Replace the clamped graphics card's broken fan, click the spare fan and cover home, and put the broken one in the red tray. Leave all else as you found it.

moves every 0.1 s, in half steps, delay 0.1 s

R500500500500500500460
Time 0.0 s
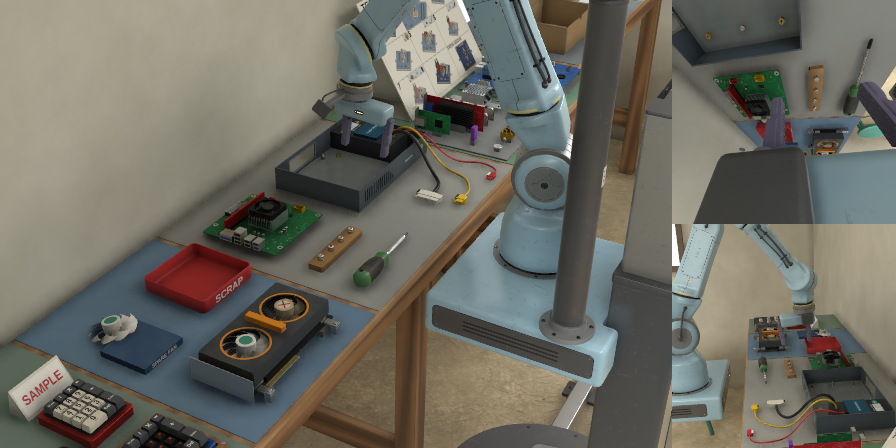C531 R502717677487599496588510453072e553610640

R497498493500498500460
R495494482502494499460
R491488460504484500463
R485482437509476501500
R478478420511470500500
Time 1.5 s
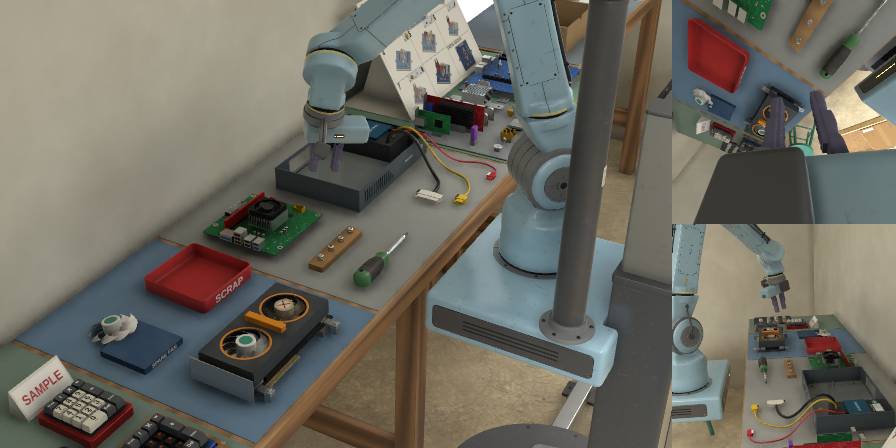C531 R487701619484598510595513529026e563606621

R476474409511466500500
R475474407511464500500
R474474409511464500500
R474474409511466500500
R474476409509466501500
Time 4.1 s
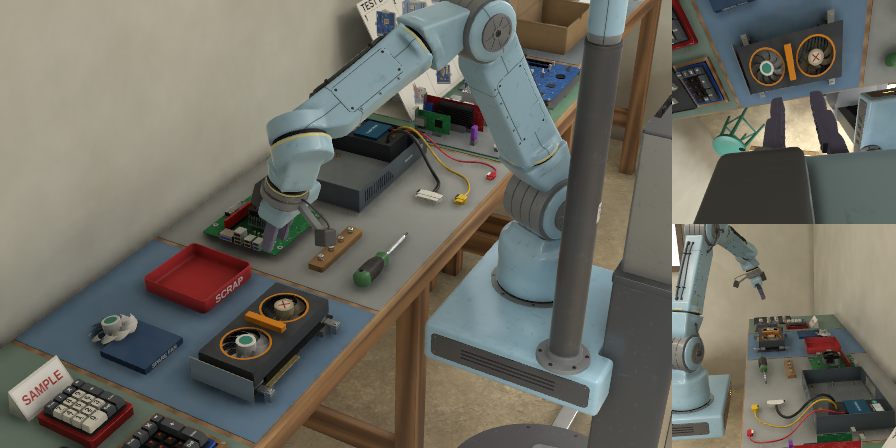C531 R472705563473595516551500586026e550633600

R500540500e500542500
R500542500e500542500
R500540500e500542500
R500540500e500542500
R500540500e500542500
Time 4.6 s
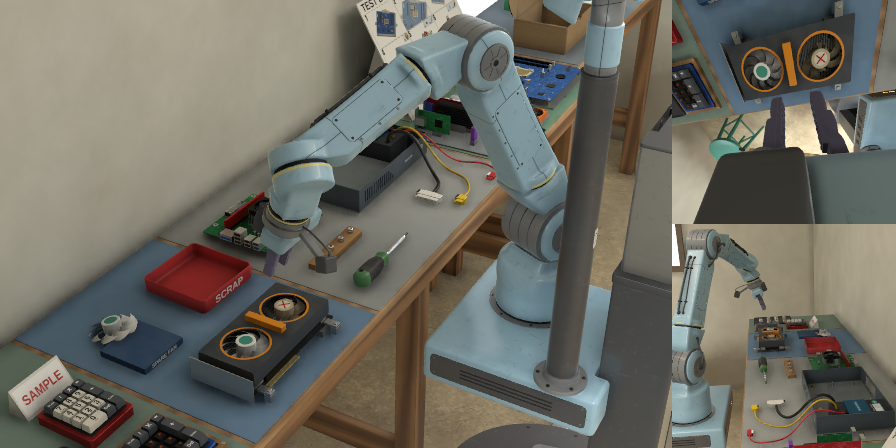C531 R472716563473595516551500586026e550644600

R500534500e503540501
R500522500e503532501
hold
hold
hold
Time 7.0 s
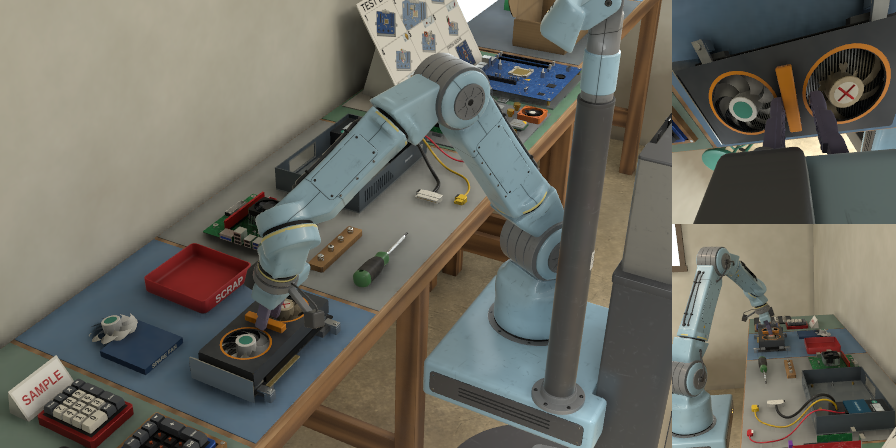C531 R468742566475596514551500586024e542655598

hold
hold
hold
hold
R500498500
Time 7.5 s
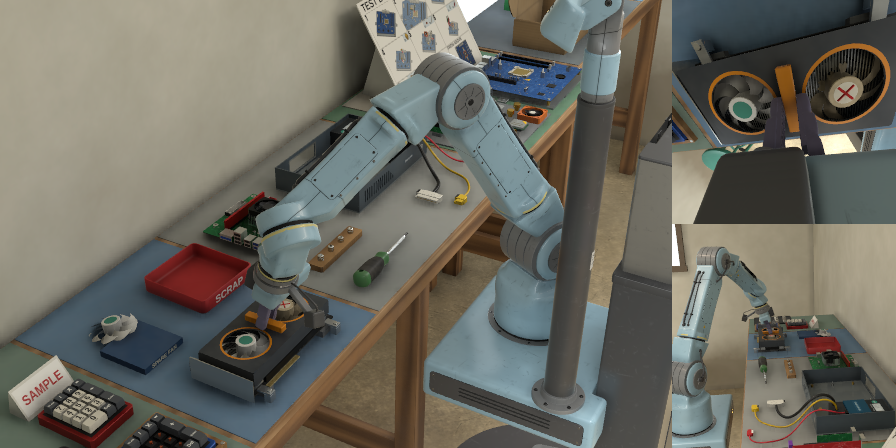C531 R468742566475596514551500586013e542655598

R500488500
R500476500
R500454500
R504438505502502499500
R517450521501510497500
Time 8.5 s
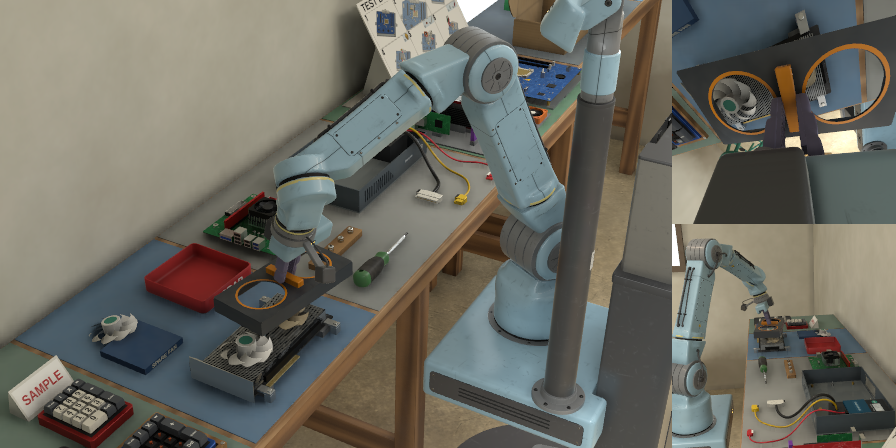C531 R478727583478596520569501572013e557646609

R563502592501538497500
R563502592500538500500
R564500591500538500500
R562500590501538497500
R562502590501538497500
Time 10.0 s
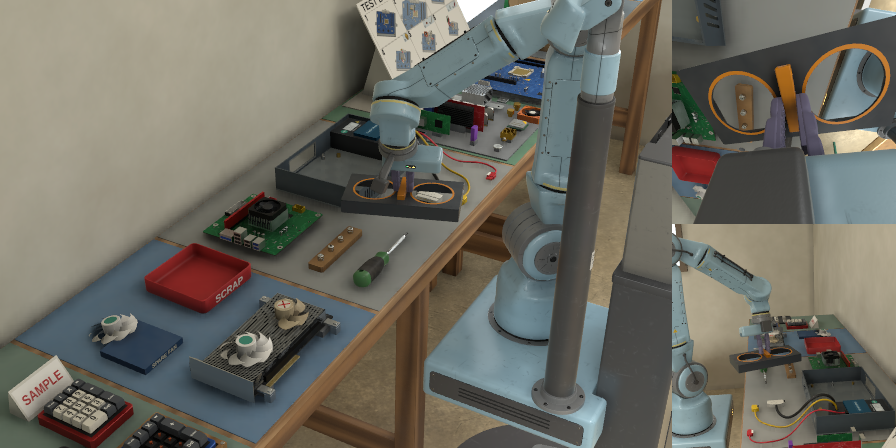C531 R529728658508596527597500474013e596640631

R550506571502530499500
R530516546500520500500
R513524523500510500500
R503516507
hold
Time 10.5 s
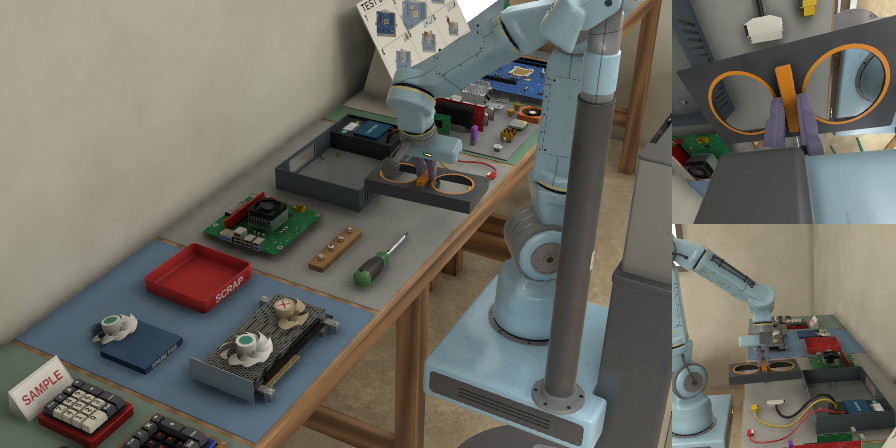C531 R538732671513596526589500455013e595640632

hold
hold
hold
R500508500
R500520500
R500540500
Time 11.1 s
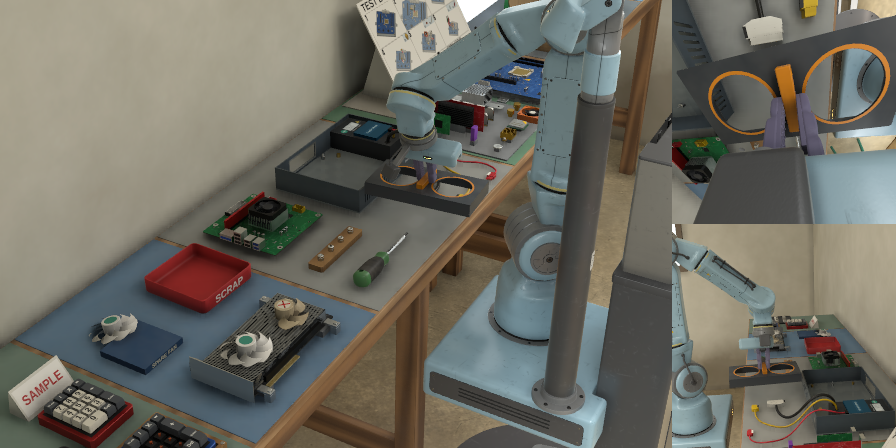C531 R538735671513596526590500455013e594640632

R498554501
R498556501
R500546500
R500530500500498500500
R500516500500498500513
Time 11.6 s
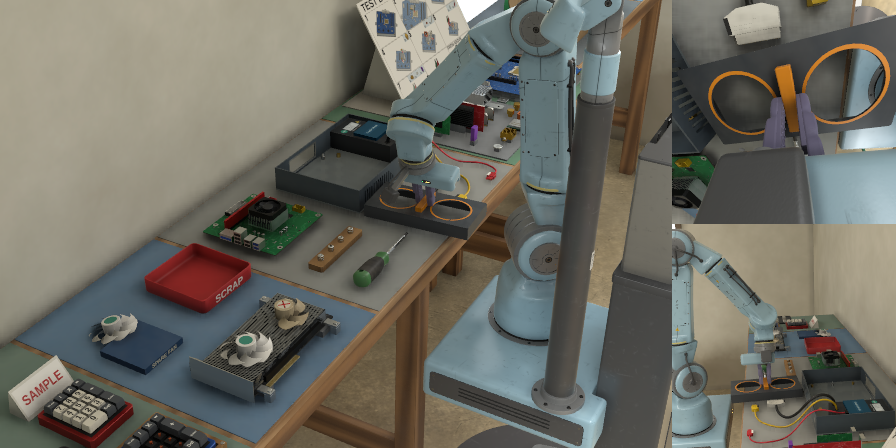C531 R538747671513596526590500456013e581640631

R500508500
hold
hold
hold
R496496501
R494490502
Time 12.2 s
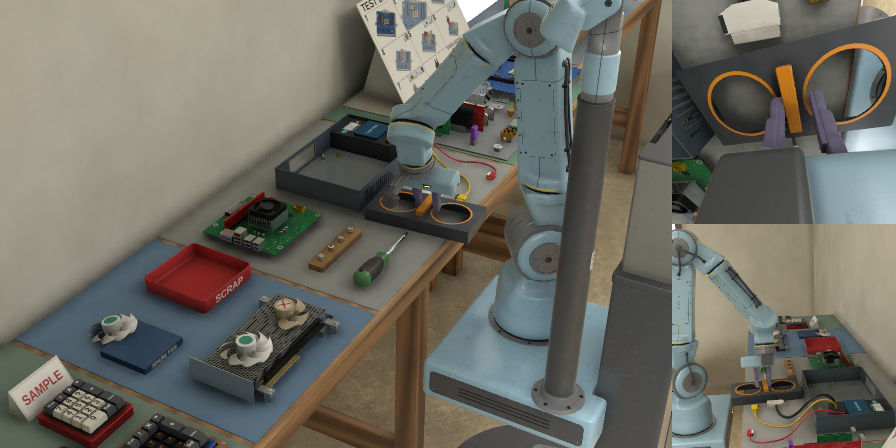C531 R538748671513596526590500456026e580640631

R494472502
R497454499500498500520
R489444483500486500500
R475444462500472500500
R458464441500456500500
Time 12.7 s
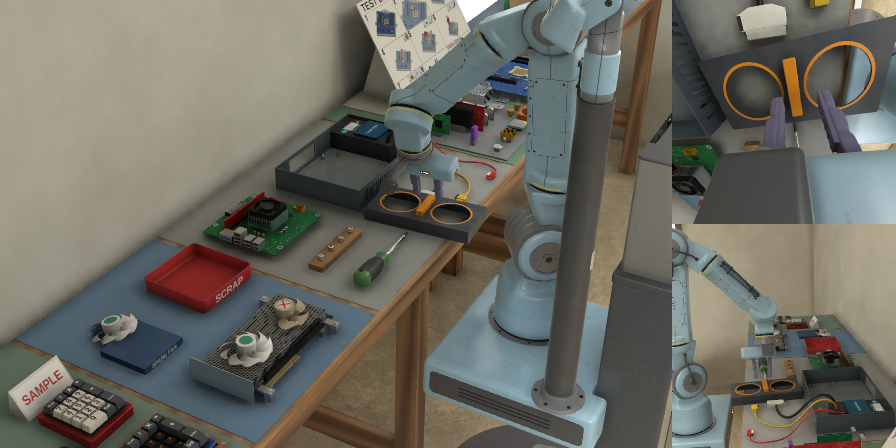C531 R536738669511596527593500463045e592640631

R448488424500442500500
R441498413501436502500
R443498411501434502500
R440498409500432500500
R440498409500432500500
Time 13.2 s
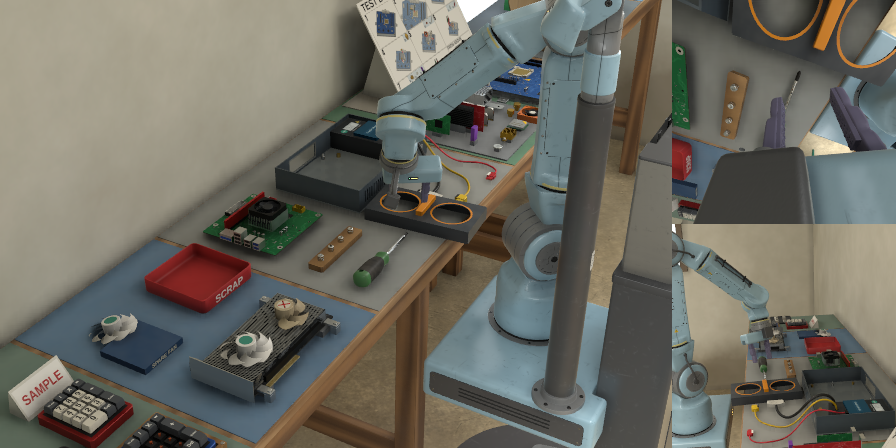C531 R521734647494595529598500518046e591639630

R440498409501432502500
R441500407499432503500
R439498407499432503500
R442498409501434502500
R441498407501434502500
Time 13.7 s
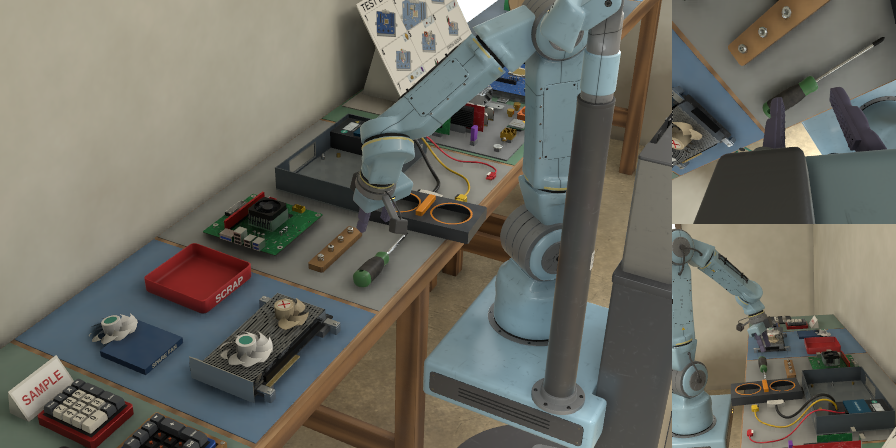C531 R505734621477595520568501574046e582640625

R441498407500434500500
R442498409498434501500
R444498408499434503500
R444498408501432502500
R443498406501432502500e448514464
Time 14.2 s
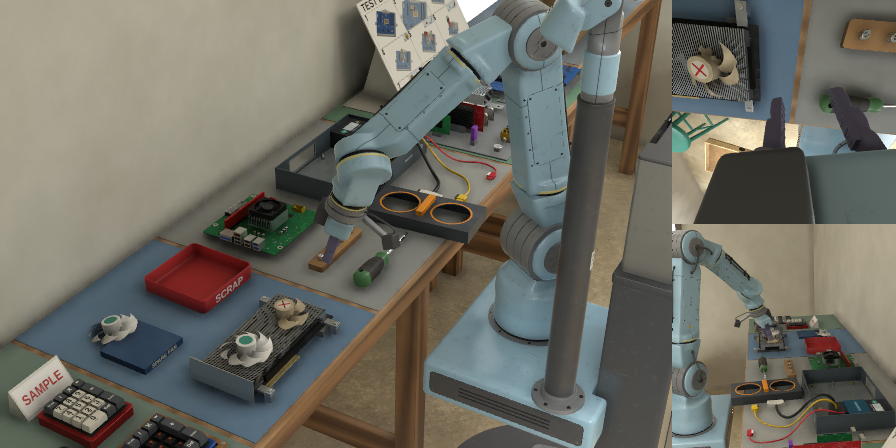C531 R490733596469595503511500599046e569642618

R448498415498438501500
R456498425498446501500
R466504449500462500500
R480510471500480500500
R492506490498492501500
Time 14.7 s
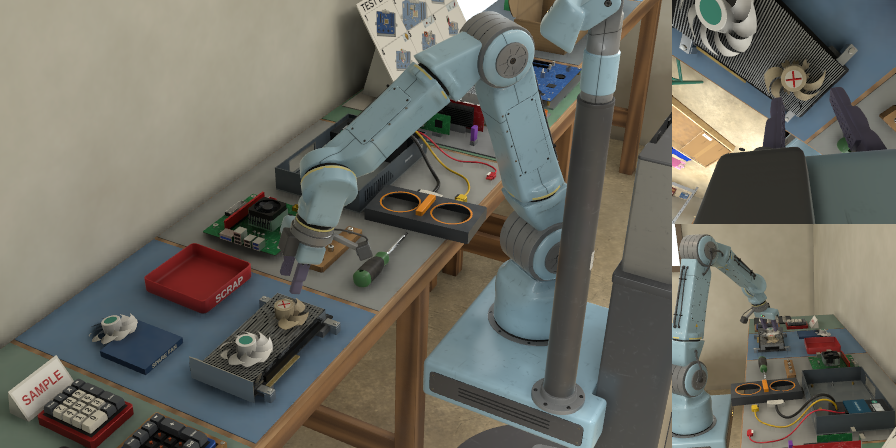C531 R479733576471595489463500593046e558645612

R497504499
R501500502
hold
R501502502
R498510501
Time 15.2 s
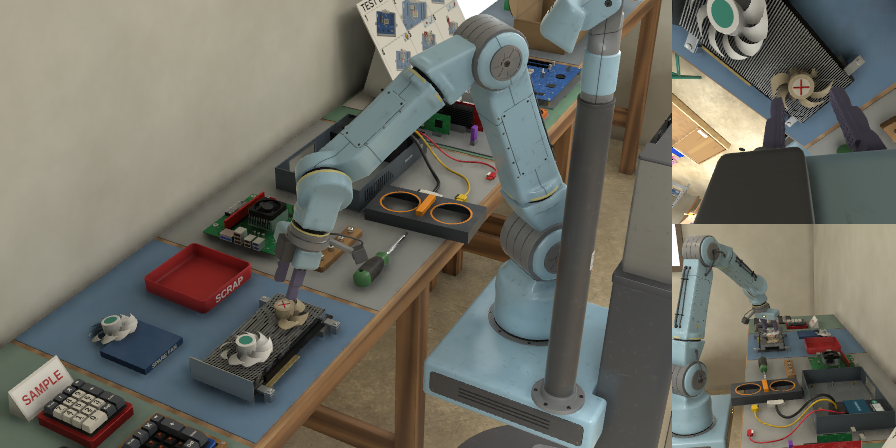C531 R478734575471595487461501592046e557645612

R496518500
R496530500
R496538500
R496532501501500502500
R498520505
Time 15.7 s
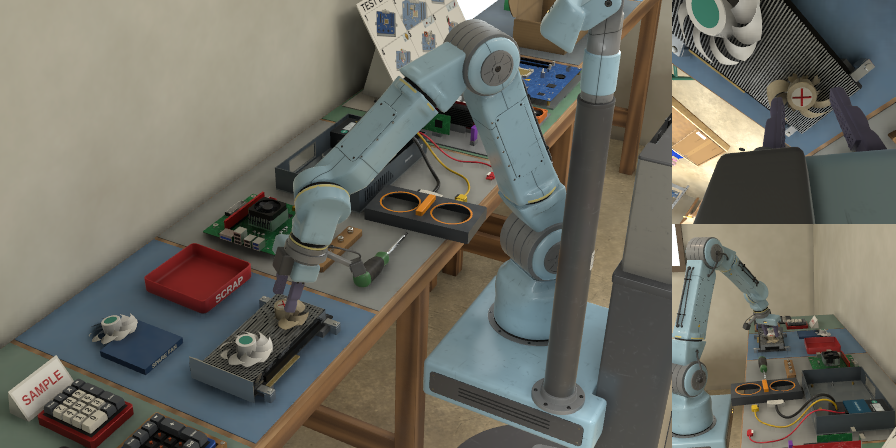C531 R477742575470595487462500592046e553647610

hold
R499502503
hold
R500500500500500500460
R500500500500500500460
R500500500500500500460
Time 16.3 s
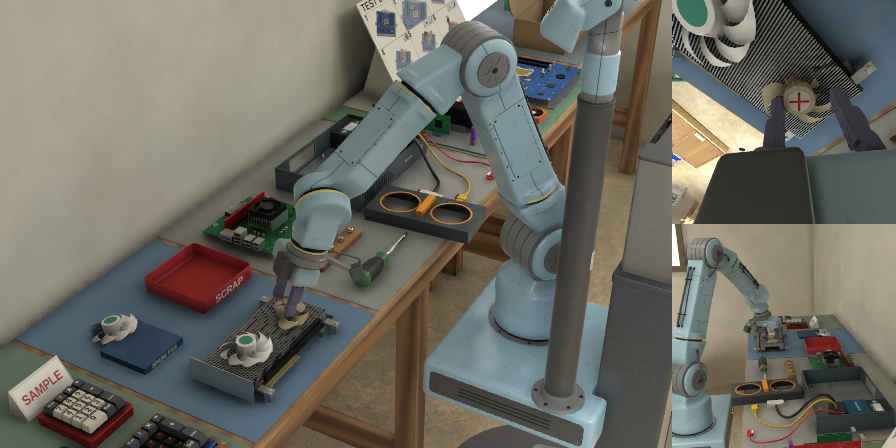C531 R477743576470595487462500592042e553647610

R500500500500500500463
hold
hold
hold
hold
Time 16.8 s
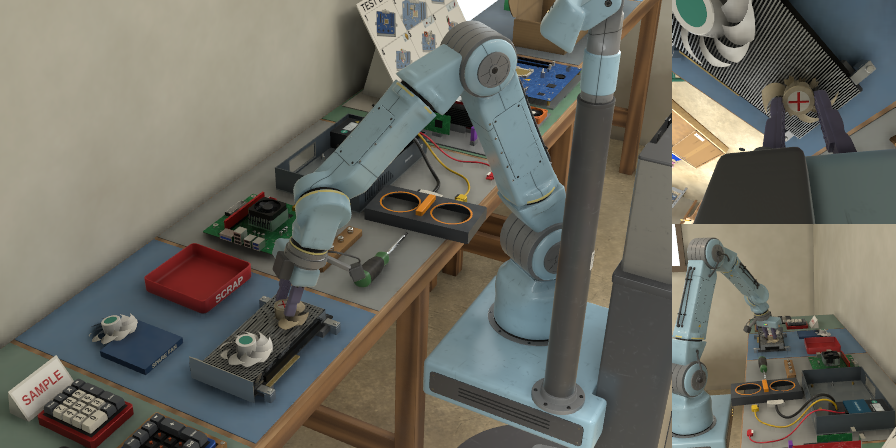C531 R477743576470595487462500592030e553647610

R500494500
R500484500
R498466501
R493444505500502500500
R478450521500506500500
R452476542500510500500
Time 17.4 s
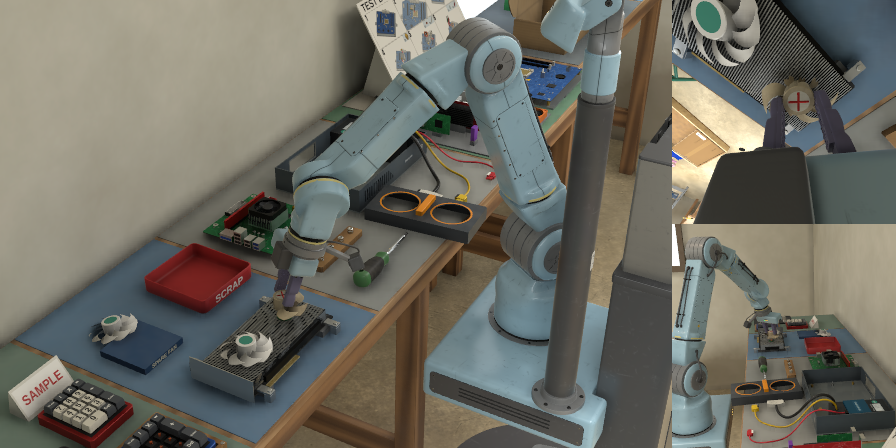C531 R476735577470595488463500593030e556646612

R433494560500514500500
R424504565500516500500
R421508568500518500500
R420508571500518500500
R422508570500518500500
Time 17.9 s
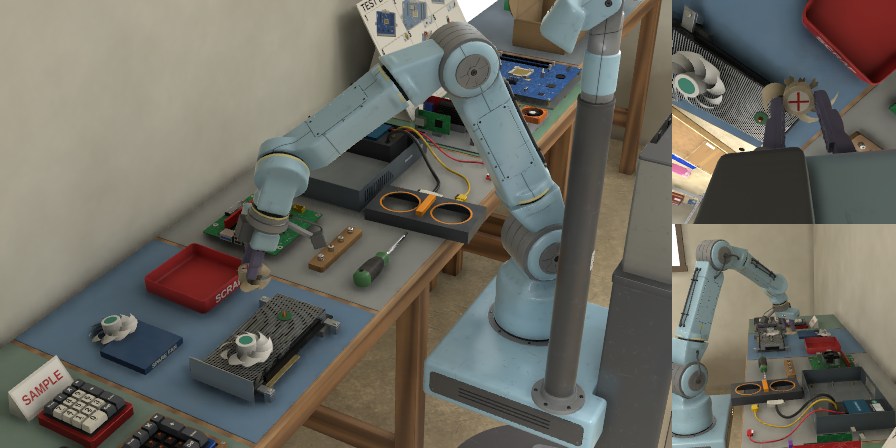C531 R457734593469595492476500597030e542651615

R419508569501518502500
R424514565500518500500
R434520557500516500500
R452524544501510502500
R476528522501506502500
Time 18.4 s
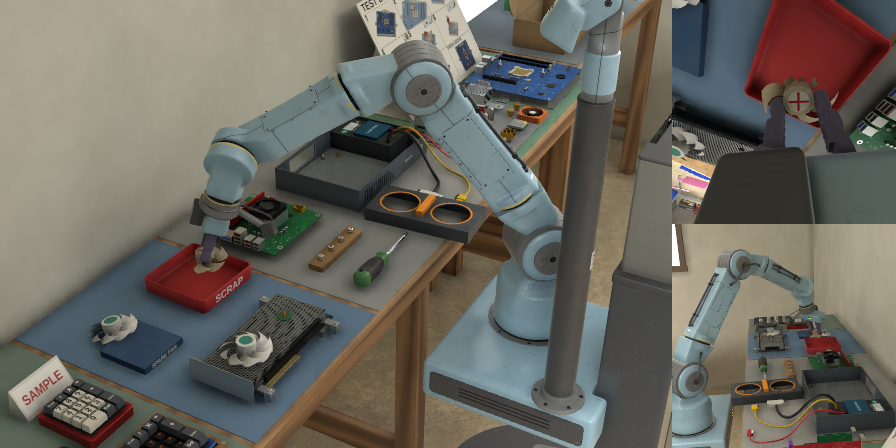C531 R437738610468595497492500600030e528660618

R492524507
hold
hold
hold
hold
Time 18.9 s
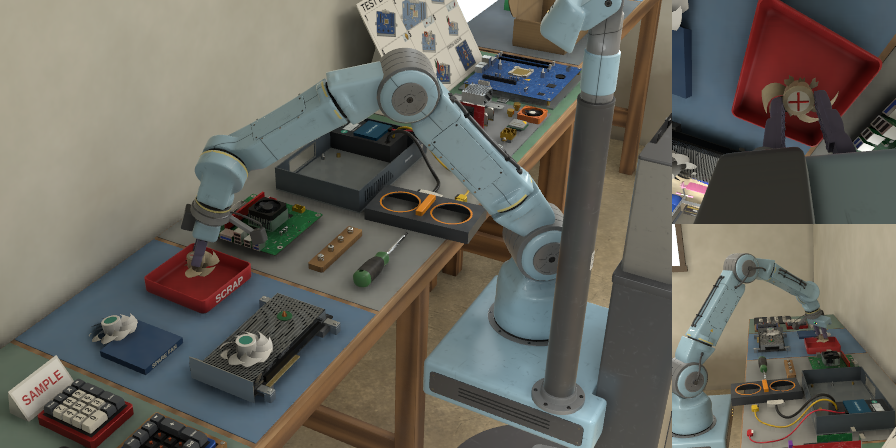C531 R435742612468595498493500600030e526661618

R500510500
R502522499499500498500
R502534499
R502540499
R502532499
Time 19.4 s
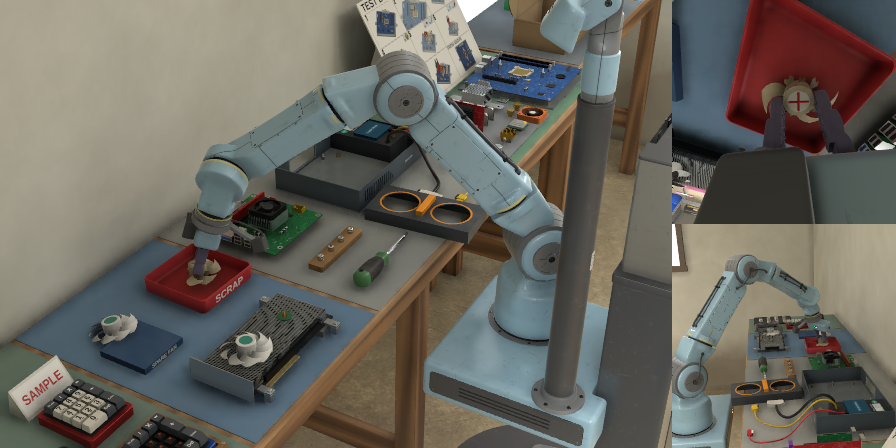C531 R435749612468595498493500600030e524663618

R502518499502500499516
R500508500
hold
hold
hold
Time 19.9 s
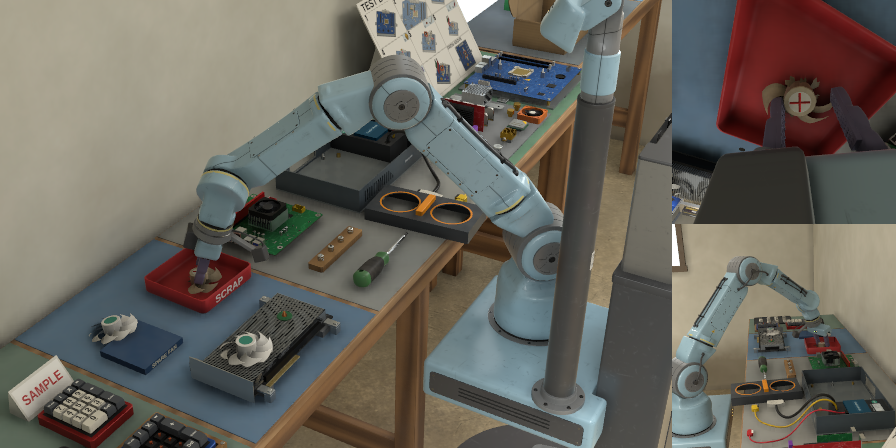C531 R435751612469595498494500600046e523664618

R501496497
R502490493
R500472494
R496456495498498501500
R481450479496496500500
R461456459496494500500
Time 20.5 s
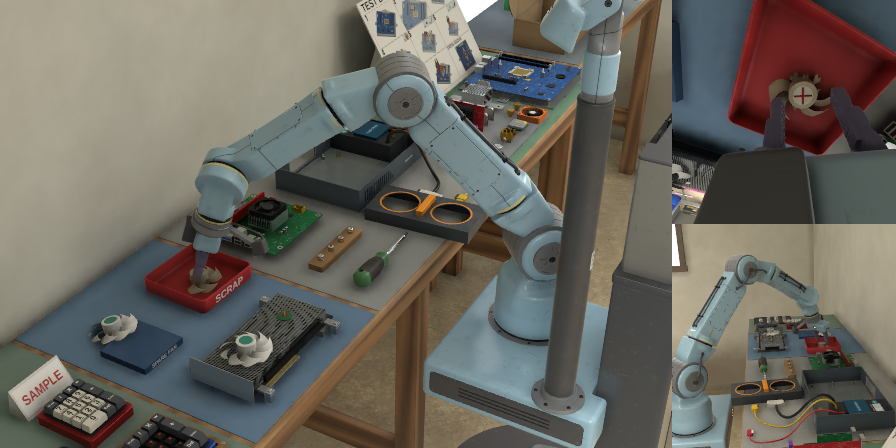C531 R434744610469595497493501600046e524663617

R442478438494492500500
R431494426492490501500
R424504418490488502500
R426504417490488502500
R434504427493490503500
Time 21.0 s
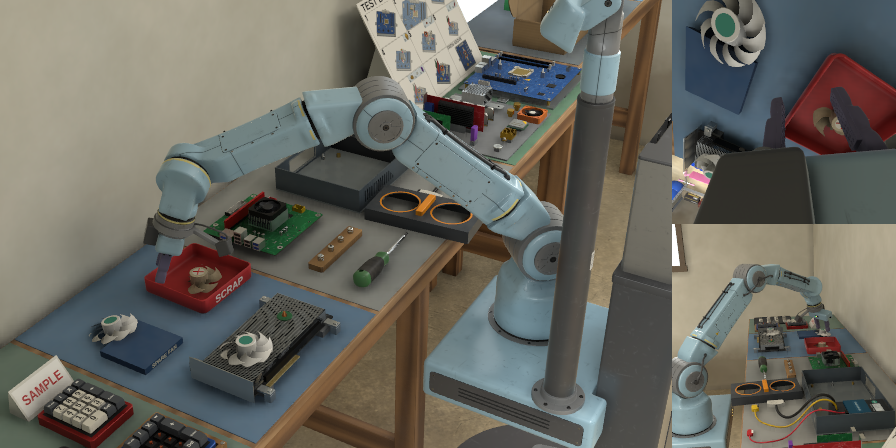C531 R417740591469594488484508598046e510678612

R442504437493492503500
R452502447493494503500
R464504462494494502500
R481500477
R491500493
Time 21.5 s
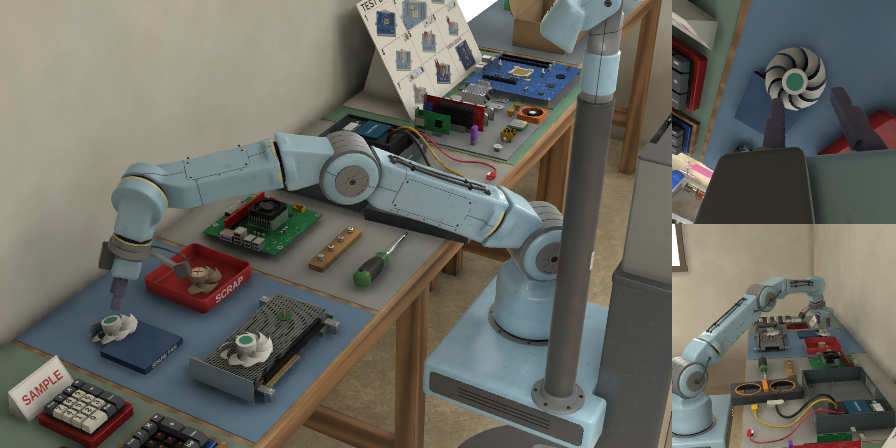C531 R405741577469593480477513596046e500696606

hold
hold
hold
R499510498
R497520497
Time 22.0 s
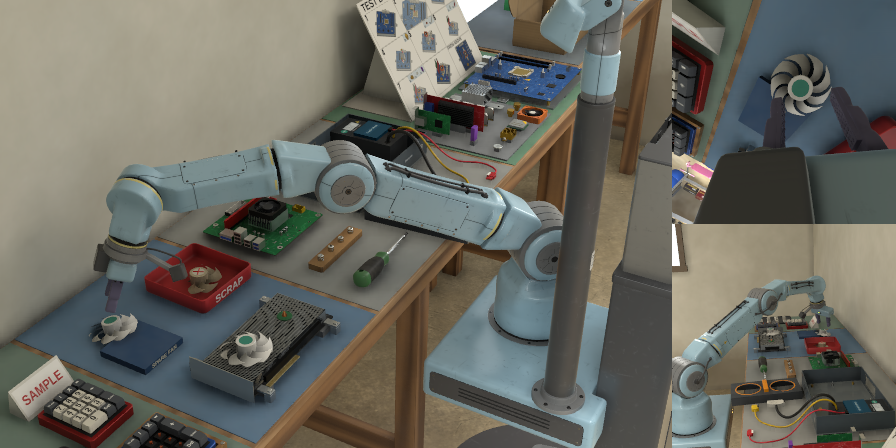C531 R404741577469593480477513596046e500696606

R496532495
R497538497499500503500
R498532501
R500518504
hold
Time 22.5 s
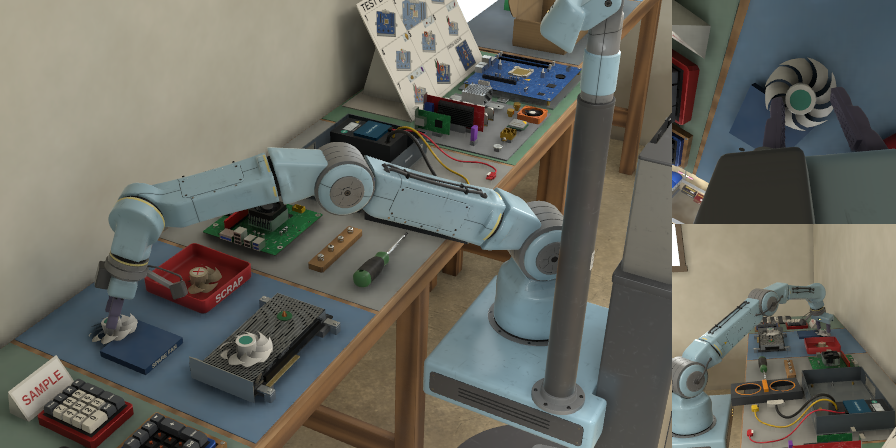C531 R404749576468592480477513596046e499697606

R501502502
hold
R500500500500500500460
R500500500500500500460
R500500500500500500460
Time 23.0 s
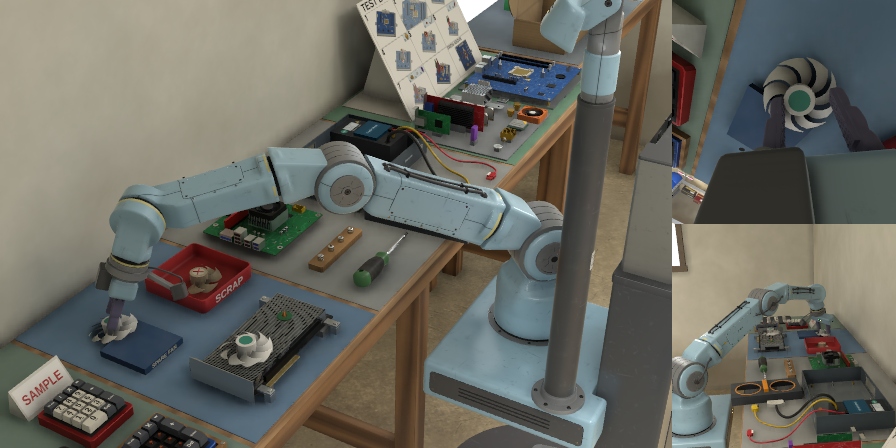C531 R404750576468592480477513596035e499697606

R500500500500500500465
hold
hold
hold
hold
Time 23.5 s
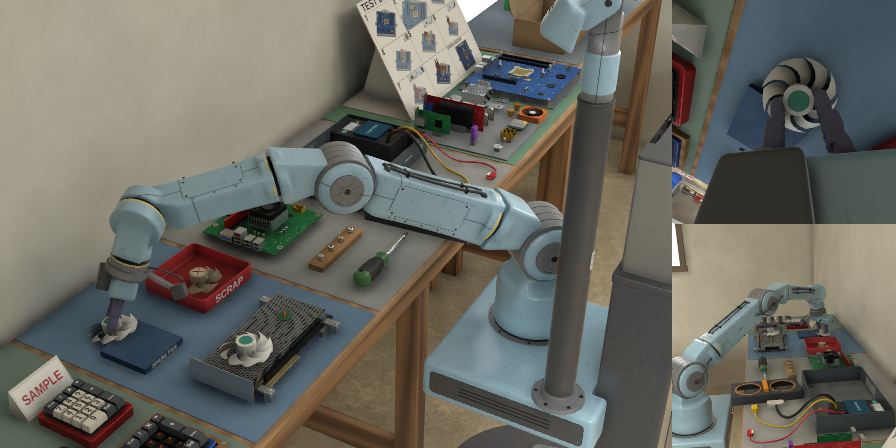C531 R404750576468592480477513596030e499697606

R500492500
R502478499
R509456501
R520430501
R532430501
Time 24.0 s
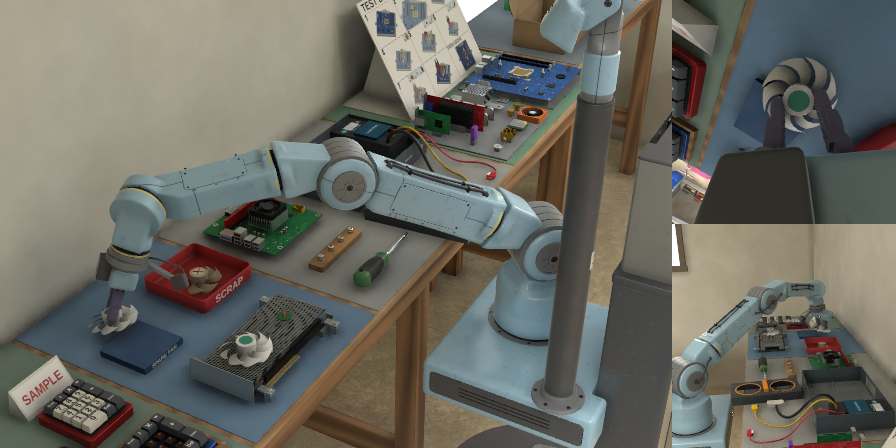C531 R406740577467592479477513596030e502692607

R549458499503498501500
R558480500503496503500
R568486498502496506500e565418501
R578494498502494506500e573418500
R589498498504494505500e577422505
